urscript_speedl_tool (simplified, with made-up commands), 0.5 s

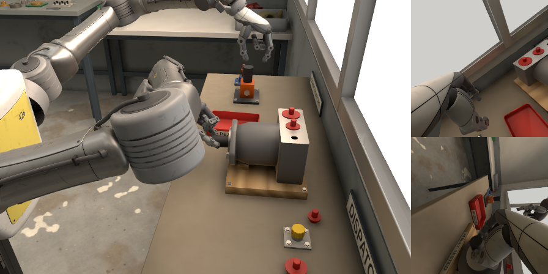R 21 507 799, 70 71 -9, 13 0 99, 13, tips 15 30 134, 19 69 135, 7 49 68, -11 47 60. L 147 370 1044, 0 100 -1, -99 0 13, 24, tips 14 -23 134, 16 -79 135, 7 -47 80, -11 -43 71. Base. Camera 595, -1 53 85, 100 1 0

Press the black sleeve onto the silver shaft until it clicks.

right: speedl(in_tool([0.005, 0.000, -0.005, 0.00, 0.00, 0.00]), a=5)
right: rq_move(215)
right: set_thumb([-0.005, -0.049, 0.016])
right: set_index([-0.007, 0.049, 0.017])
right: set_middle([0.000, 0.000, 0.000])
right: set_ring([0.000, 0.000, 0.000])
left: speedl(in_tool([0.000, 0.000, 0.000, 0.00, 0.00, 0.00]), a=5)
left: rq_move(196)
left: set_thumb([0.000, 0.000, 0.000])
left: set_index([0.000, 0.000, 0.000])
left: set_middle([0.000, 0.000, 0.000])
left: set_ring([0.000, 0.000, 0.000])
set_base([0.000, 0.000, 0.000])
